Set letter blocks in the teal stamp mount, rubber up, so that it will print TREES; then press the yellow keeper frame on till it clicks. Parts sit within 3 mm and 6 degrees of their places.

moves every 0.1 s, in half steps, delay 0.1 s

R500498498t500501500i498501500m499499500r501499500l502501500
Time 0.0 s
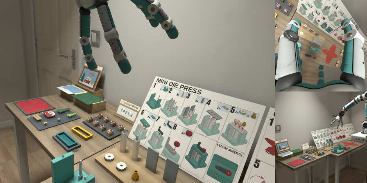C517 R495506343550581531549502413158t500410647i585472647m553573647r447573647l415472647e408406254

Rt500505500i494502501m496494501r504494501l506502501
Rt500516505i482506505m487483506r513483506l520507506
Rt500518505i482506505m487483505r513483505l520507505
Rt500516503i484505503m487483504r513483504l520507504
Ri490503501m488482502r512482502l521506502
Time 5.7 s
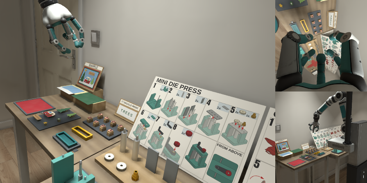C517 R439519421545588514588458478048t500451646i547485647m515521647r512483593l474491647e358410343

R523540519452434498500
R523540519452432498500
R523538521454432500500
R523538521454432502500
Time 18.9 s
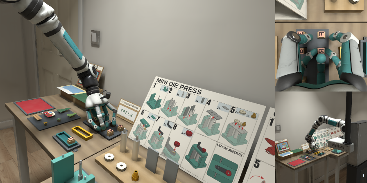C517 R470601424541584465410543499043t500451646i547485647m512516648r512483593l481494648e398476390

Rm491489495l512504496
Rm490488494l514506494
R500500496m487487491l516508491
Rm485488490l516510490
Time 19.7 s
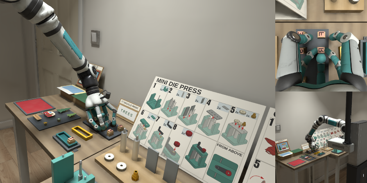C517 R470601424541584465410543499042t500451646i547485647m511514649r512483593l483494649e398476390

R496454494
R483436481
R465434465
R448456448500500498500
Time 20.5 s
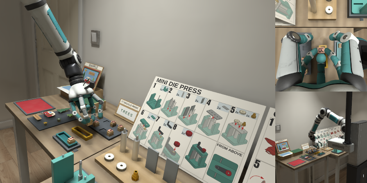C517 R455587409543584465411545499042t500451646i547485647m511514649r512483593l483494649e391452384

R448500448498500500500
R460508458
R471516469
R485518481
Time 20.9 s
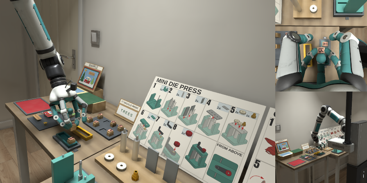C517 R444588398544583465411546498042t500451646i547485647m511514649r512483593l483494649e387446382

R494516492
R498510496
R500506498
R500502498
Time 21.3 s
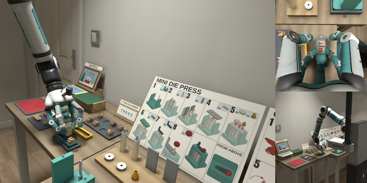C517 R442591396543583464411546498042t500451646i547485647m511514649r512483593l483494649e388447383

hold
hold
R500512496496502498500
R502526496494502496500
R502526498496502496500
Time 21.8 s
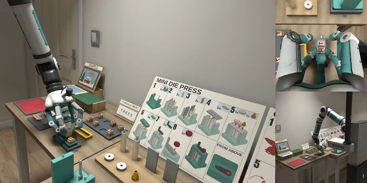C517 R442593396543582463411546498042t500451646i547485647m511514649r512483593l483494649e388449384

R502520496
R502514494
R504506494
R504502494
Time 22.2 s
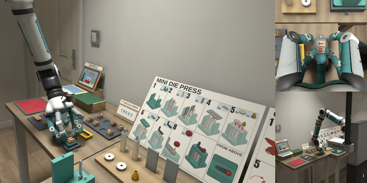C517 R442598395545580461412548498042t500451646i547485647m511514649r512483593l483494649e390454386

hold
hold
Rm505506501l495498501
Rm505507500l492497501
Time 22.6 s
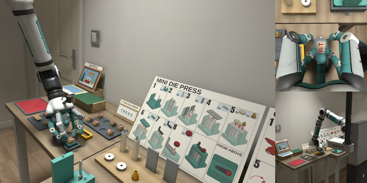C517 R443598395545581461412548498042t500451646i547485647m511514649r512483593l483494649e390454386

Rm505507500l491497500
Rm504506500l490498500
Rm501502499l496499499
Rm500500499l500500499
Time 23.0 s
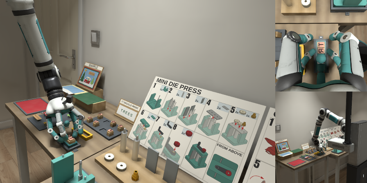C517 R443598395545581461412548498048t500451646i547485647m516521649r512483593l475492649e390454386

Rm499499499l502501499
Rm500500499l502500499
Rm500500499l501500499
Rm500500499
Rl500500499
hold
R500494498
R500476500
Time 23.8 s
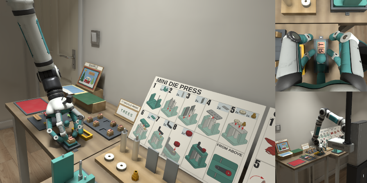C517 R443598395545581461412548498048t500451646i547485647m515521647r512483593l475492647e390454386

R502458508
R507454536
R513460569502500502500
R518476589504500504500
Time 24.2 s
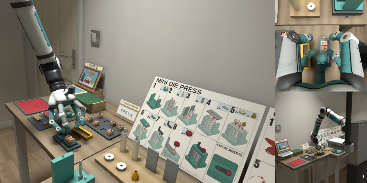C517 R444590401545581461412548498048t500451646i547485647m515521647r512483593l475492647e388450385

R518492597504500504500
R518500597504498504500
R518498593
R517498583504500502500
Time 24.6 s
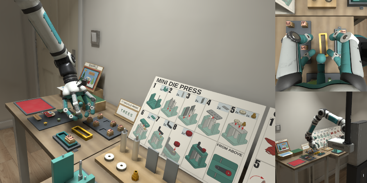C517 R448588423542583463411545499048t500451646i547485647m515521647r512483593l475492647e386456390

R515500571504500502500
R512504555504500502500
R508510540
R505516524
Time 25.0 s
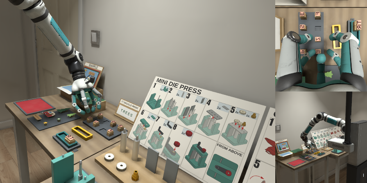C517 R451589438540584465410543500048t500451646i547485647m515521647r512483593l475492647e386466395

R502518508
R500510500
R500504496
hold
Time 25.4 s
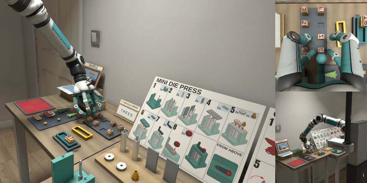C517 R451592440541584465410543500048t500451646i547485647m515521647r512483593l475492647e386471396

hold
R500498498
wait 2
R500510498
R500524498
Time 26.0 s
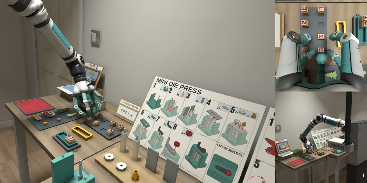C517 R451593440541584465410543500048t500451646i547485647m515521647r512483593l475492647e386472397

R500530498
R500528498
R500520498
R500512498502498500500
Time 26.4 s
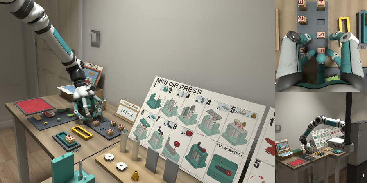C517 R451600440540584465410543500048t500451646i547485647m515521647r512483593l475492647e387477398

hold
hold
hold
Rm495493501l508503501
hold
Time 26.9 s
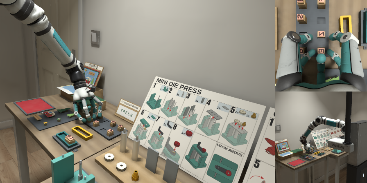C517 R451601440541585466410543499048t500451646i547485647m515521647r512483593l475492647e387478398

Rm494492500l509503500
Rm496494499l507502499
Rm494492497l509503497
Rm491490494l513505495
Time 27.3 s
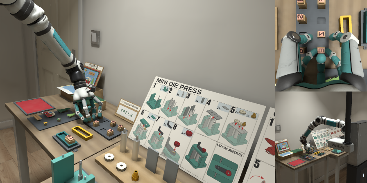C517 R451601440541585466410543499043t500451646i547485647m512515649r512483593l482493649e387478398

Rm488488492l514507493
Rm486487490l516509491
Rm485488490l516510490
Rm484488490l516511490
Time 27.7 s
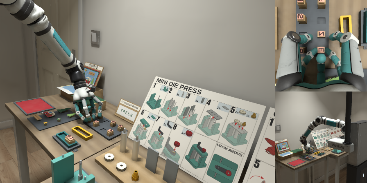C517 R451601441541585466410543499042t500451646i547485647m512513649r512483593l483493649e387478398

hold
hold
R500476498
R500452494
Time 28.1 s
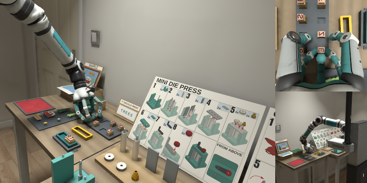C517 R451601440541585466410543499042t500451646i547485647m511514649r512483593l483494649e387478398

R493434472
R484434445498500500500
R477456423
R470484407498500498500
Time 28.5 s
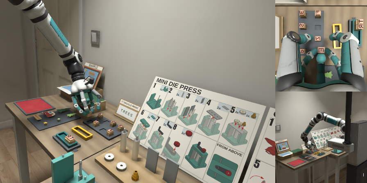C517 R449589435541584466410544499042t500451646i547485647m511514649r512483593l483494649e386464394

R470498401
R470500403498500498500
R474498411
R477498423498500500500
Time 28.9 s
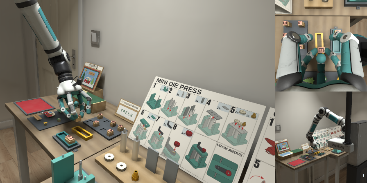C517 R443587414543583465411545498042t500451646i547485647m511514649r512483593l483494649e385450387

R480506439498500500500
R486514453
R493518472498500500500
R497518486
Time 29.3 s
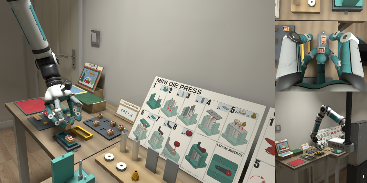C517 R439588400543583465411545498042t500451646i547485647m511514649r512483593l483494649e385446384

R498512494
R500506498
hold
hold
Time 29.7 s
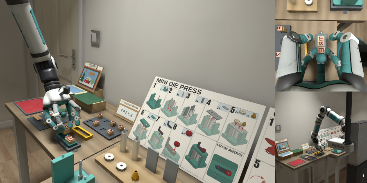C517 R438591399543583464411545497042t500451646i547485647m511514649r512483593l483494649e386448385

hold
R500512498498502496500
R502526496496502494500
R502528496
R502522496500500498500
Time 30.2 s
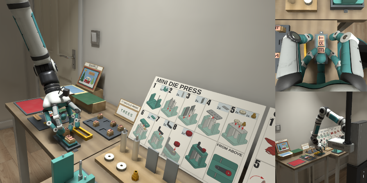C517 R439595399545581462412547497042t500451646i547485647m511514649r512483593l483494649e386451387

R502514494
R504508494
hold
hold
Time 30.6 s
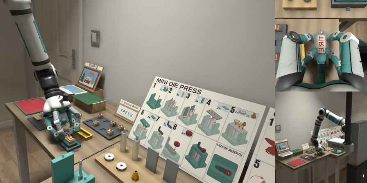C517 R439598398546581462412548497042t500451646i547485647m511514649r512483593l483494649e387454388

Rm504506500l494498500
Rm505507500l492497500
Rm505507500l492498500
Rm506509501l492498501
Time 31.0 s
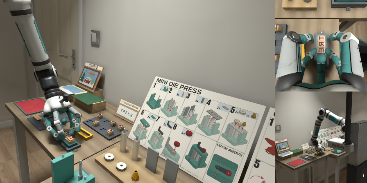C517 R439598398546581462412548497044t500451646i547485647m513516648r512483593l480493648e387455388

Rm503505500l497500500
Rm500501499l500500499
Rm498498499
Rm498498499l501500499
Rl500500499
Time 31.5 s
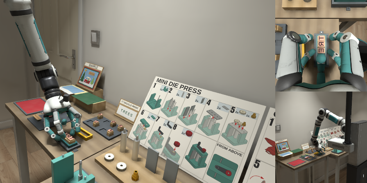C517 R439599398546581462412548497048t500451646i547485647m516522648r512483593l475492648e388455388

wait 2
R502476498
R510454502
R535450517
R563460533
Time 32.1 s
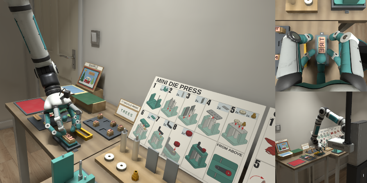C517 R440594399546581462412548497048t500451646i547485647m516521647r512483593l475492647e387451386

R582476545502500502500
R588492550502500504500
R590498550502500502500
R590498550504500502500
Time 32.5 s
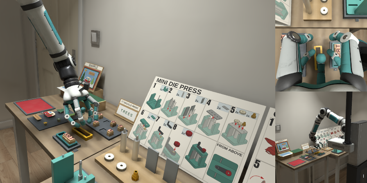C517 R457588408544582463412547498048t500451646i547485647m516521647r512483593l475492647e392454385

R588498548
R586498547502500500500
R576498543502500500500
R567498537502500502500
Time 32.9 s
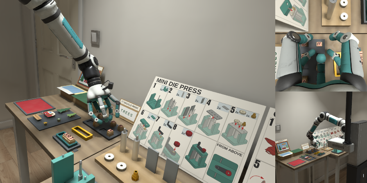C517 R476588420542583463411545499048t500451646i547485647m516521647r512483593l475492647e399468386

R553504528
R539512520502498500500
R524516511
R510516504
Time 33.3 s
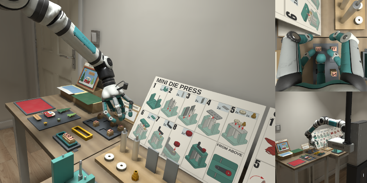C517 R488590427541584464410543499048t500451646i547485647m516521647r512483593l475492647e403483387

R502512500
R498506498
hold
hold
